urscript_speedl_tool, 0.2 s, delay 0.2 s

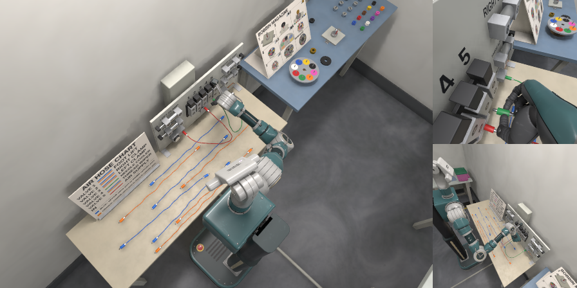R 58 1506 870, -55 83 10, 65 35 67, 2, tips 17 34 106, 19 56 108, 7 45 63, -10 43 56, -22 42 51. Base. Camera 1702, 4 92 39, 100 -4 0

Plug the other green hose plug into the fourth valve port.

speedl(in_tool([0.017, 0.006, 0.007, -0.13, -0.01, 0.20]), a=5)
rq_move(254)
set_thumb([0.000, 0.000, 0.000])
set_index([0.000, 0.000, 0.000])
set_middle([0.000, 0.000, 0.000])
set_ring([0.000, 0.000, 0.000])
set_little([0.000, 0.000, 0.000])
set_base([0.000, 0.000, 0.00])
